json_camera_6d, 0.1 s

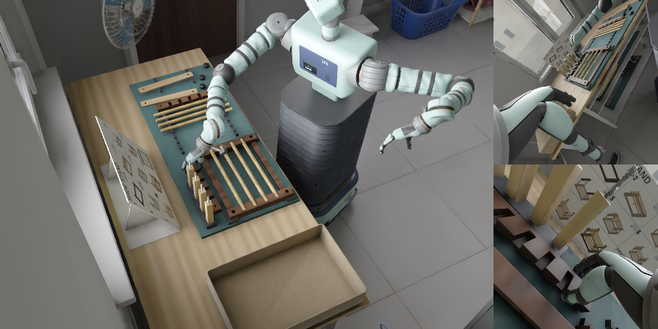R -202 23 1881, -1 64 76, -89 34 -30, 30, tips 12 19 106, 18 62 106, 3 62 106. L 505 -56 1637, -2 64 77, 99 -9 10, 81, tips 13 10 103, 18 -89 104, 3 -90 105. Base. Camera 1489, 1 -64 -76
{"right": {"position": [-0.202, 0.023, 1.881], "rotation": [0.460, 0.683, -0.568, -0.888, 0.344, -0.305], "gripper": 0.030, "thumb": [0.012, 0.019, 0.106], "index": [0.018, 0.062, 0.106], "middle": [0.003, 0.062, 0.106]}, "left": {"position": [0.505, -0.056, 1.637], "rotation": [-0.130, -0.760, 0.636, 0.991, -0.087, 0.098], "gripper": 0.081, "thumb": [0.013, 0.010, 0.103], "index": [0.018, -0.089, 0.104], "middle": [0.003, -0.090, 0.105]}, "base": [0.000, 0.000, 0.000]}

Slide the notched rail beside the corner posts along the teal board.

{"right": {"position": [-0.216, 0.010, 1.892], "rotation": [0.498, 0.668, -0.553, -0.867, 0.374, -0.329], "gripper": 0.015, "thumb": [0.012, 0.027, 0.105], "index": [0.018, 0.057, 0.105], "middle": [0.003, 0.060, 0.106]}, "left": {"position": [0.505, -0.056, 1.637], "rotation": [-0.130, -0.760, 0.637, 0.991, -0.088, 0.097], "gripper": 0.081, "thumb": [0.013, 0.010, 0.103], "index": [0.018, -0.089, 0.104], "middle": [0.003, -0.090, 0.105]}, "base": [0.000, 0.000, 0.000]}
